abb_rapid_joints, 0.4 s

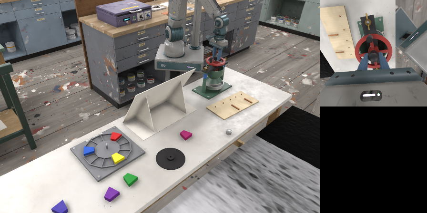R joints -30 9 21 123 -5 49 100, 306 292 236, 0 -1 -100, -71 -70 1, 30. Torso joints 541. Base. Camera 1891 157 952, -81 -12 -58, -14 99 0
MoveAbsJ [-30.4,9.3,21.2,122.6,-4.7,49.2,99.9], vmax, fine, tool0;
g_MoveTo 29.9;
Set_torso [541.4];
Set_base [0.0,0.0,0.0];

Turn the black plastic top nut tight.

MoveAbsJ [-34.1,8.9,17.2,122.4,-4.0,49.2,133.5], vmax, fine, tool0;
g_MoveTo 0.0;
